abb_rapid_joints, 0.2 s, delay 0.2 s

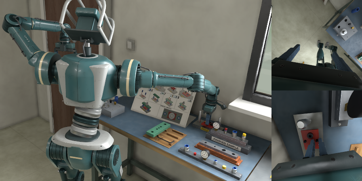R joints 82 77 -110 57 -75 66 -91, 380 -650 855, -1 0 -100, -93 37 1, 14. L joints -16 133 31 116 131 -80 40, 365 268 1160, 0 0 -100, 0 -100 0, 110. Torso joints 427. Base. Camera -1137 -439 1597, 92 16 -36, 18 -98 5
T_ROB_R: MoveAbsJ [81.9,77.3,-110.1,57.5,-75.5,66.0,-90.8], vmax, fine, tool0;
T_ROB_R: g_MoveTo 13.6;
T_ROB_L: MoveAbsJ [-16.2,132.9,31.1,115.7,130.8,-80.1,40.1], vmax, fine, tool0;
T_ROB_L: g_MoveTo 110.0;
Set_torso [426.8];
Set_base [0.0,0.0,0.0];

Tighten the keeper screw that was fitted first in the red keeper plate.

T_ROB_R: MoveAbsJ [78.7,77.2,-107.2,57.7,-76.4,65.3,-131.2], vmax, fine, tool0;
Set_base [0.0,0.1,0.0];
